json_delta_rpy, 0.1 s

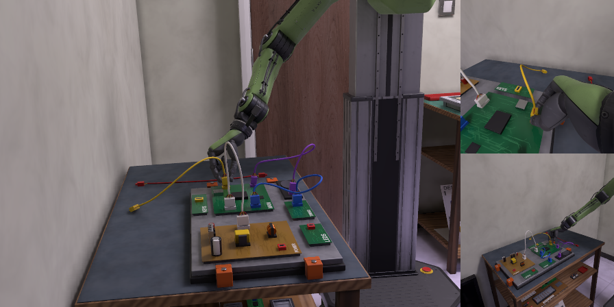R 385 -595 843, 53 6 -84, 5 -100 -4, 4, tips 14 34 124, 15 61 125, 7 45 63, -10 43 56. Base. Camera 1671 -613 1271, -96 3 -27, 4 100 -5

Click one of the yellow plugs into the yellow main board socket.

{"arm": {"position": {"x": 0.5, "y": -0.2, "z": 0.8}, "rotation": {"roll": -0.6, "pitch": 1.4, "yaw": -0.5}, "grip": 0.00, "thumb": {"thumb_x": -0.2, "thumb_y": -1.9, "thumb_z": 0.9}, "index": {"index_x": -0.9, "index_y": 1.0, "index_z": 1.0}}}
